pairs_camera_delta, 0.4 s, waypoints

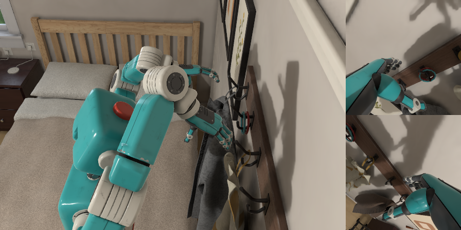R 67 50 653, 0 75 66, 100 4 -5, 63, tips 10 -8 81, 14 69 82, 3 70 83, -8 70 80, -19 69 68. L 82 -70 890, 52 75 41, -85 51 15, 63, tips 10 13 78, 14 -75 78, 3 -75 79, -8 -77 76, -18 -74 63. Camera 2312, 0 -75 -66

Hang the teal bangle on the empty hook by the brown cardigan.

R: position x=+1 y=+0 z=+0 rotation rx=+0.0 ry=+0.0 rz=-0.1 | L: position x=+39 y=+20 z=+54 rotation rx=-11.0 ry=+7.5 rz=-22.5 thumb thumb_x=+0 thumb_y=+1 thumb_z=+0 index index_x=+0 index_y=-1 index_z=-1 middle middle_x=+0 middle_y=-2 middle_z=+0 ring ring_x=+0 ring_y=+0 ring_z=+0 little little_x=+0 little_y=+0 little_z=+0
